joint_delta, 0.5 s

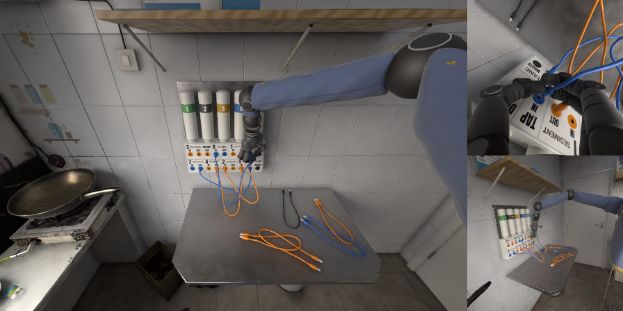R joints 114 13 -116 87 -68 4 33, 919 10 292, 34 -5 -94, -62 74 -26, 0, tips 0 -9 155, 15 3 156, -15 19 161. Torso joints 712. Base. Head 7 31. Camera 145 8 771, 85 11 -51, 13 -99 0

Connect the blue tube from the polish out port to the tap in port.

R498495500492495500512521t500486504i500519503m500501498 B500500500 E500500
